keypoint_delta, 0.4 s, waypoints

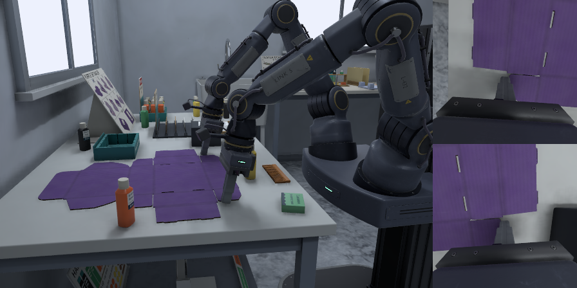R -43 339 1124, -21 98 -3, -17 -1 99, 0. L 23 339 748, -20 98 -5, -17 1 98, 0. Base. Camera 353, 0 27 96, 100 0 0

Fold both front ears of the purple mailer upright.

R501473492502500497501500497 L500473509497500502497500502 B500500500
